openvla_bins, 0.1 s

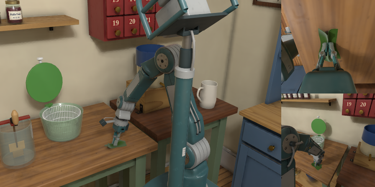R -122 232 1423, -27 94 22, -55 -34 76, 2. Camera 786, 2 -92 -39

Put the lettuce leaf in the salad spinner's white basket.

126 117 124 128 131 129 0
